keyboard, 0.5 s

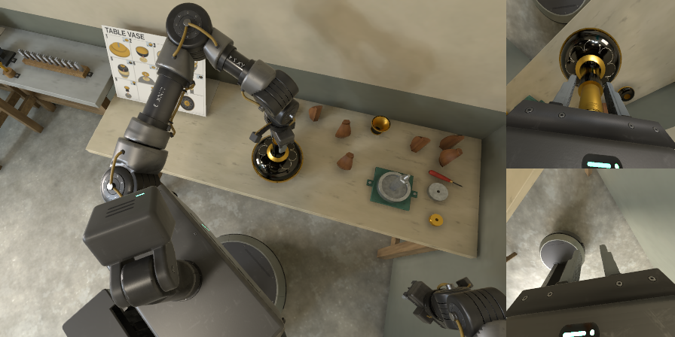R 398 917 -54, 0 100 -1, 73 0 -68, 34. L 38 865 420, 0 100 0, -40 0 92, 52. Base. Camera 1098, -5 93 35, 100 5 0

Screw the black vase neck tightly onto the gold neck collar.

L> x52
